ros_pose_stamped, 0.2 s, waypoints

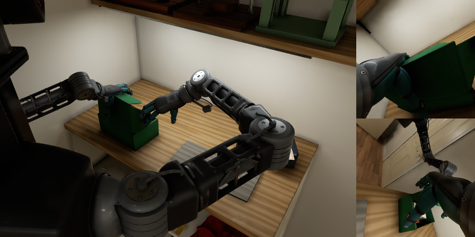R 538 -213 155, 21 36 -91, -42 87 25, 96, tips 15 -12 123, 21 104 125, 4 107 125, -13 107 122. L 643 -44 133, 16 -12 -98, -89 41 -20, 96, tips 15 36 106, 21 -130 107, 4 -130 108, -12 -130 105. Base. Camera -278 -326 778, 80 4 -60, 5 -100 0
right_pose: {position: {x: 0.5379, y: -0.2132, z: 0.1546}, orientation: {x: -0.194, y: 0.957, z: 0.160, w: 0.145}}
right_gripper: {position: 0.0960}
right_thumb: {thumb_x: 0.0149, thumb_y: -0.0125, thumb_z: 0.1229}
right_index: {index_x: 0.0213, index_y: 0.1037, index_z: 0.1249}
right_middle: {middle_x: 0.0043, middle_y: 0.1066, middle_z: 0.1253}
right_ring: {ring_x: -0.0128, ring_y: 0.1068, ring_z: 0.1215}
left_pose: {position: {x: 0.6432, y: -0.0444, z: 0.1333}, orientation: {x: -0.537, y: 0.838, z: -0.096, w: 0.035}}
left_gripper: {position: 0.0960}
left_thumb: {thumb_x: 0.0151, thumb_y: 0.0364, thumb_z: 0.1063}
left_index: {index_x: 0.0208, index_y: -0.1298, index_z: 0.1073}
left_middle: {middle_x: 0.0039, middle_y: -0.1300, middle_z: 0.1082}
left_ring: {ring_x: -0.0123, ring_y: -0.1302, ring_z: 0.1049}
base: {forward: 0.0000, left: 0.0000, turn_left: 0.000}

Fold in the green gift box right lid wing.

right_pose: {position: {x: 0.5367, y: -0.2131, z: 0.1539}, orientation: {x: -0.194, y: 0.957, z: 0.160, w: 0.144}}
right_thumb: {thumb_x: 0.0144, thumb_y: -0.0126, thumb_z: 0.1233}
right_index: {index_x: 0.0214, index_y: 0.1057, index_z: 0.1247}
right_middle: {middle_x: 0.0044, middle_y: 0.1064, middle_z: 0.1253}
right_ring: {ring_x: -0.0125, ring_y: 0.1066, ring_z: 0.1219}
left_pose: {position: {x: 0.6410, y: -0.0439, z: 0.1364}, orientation: {x: -0.539, y: 0.836, z: -0.098, w: 0.030}}
left_thumb: {thumb_x: 0.0148, thumb_y: 0.0364, thumb_z: 0.1063}
left_index: {index_x: 0.0208, index_y: -0.1159, index_z: 0.1188}
left_middle: {middle_x: 0.0039, middle_y: -0.1181, middle_z: 0.1181}
left_ring: {ring_x: -0.0123, ring_y: -0.1178, ring_z: 0.1153}
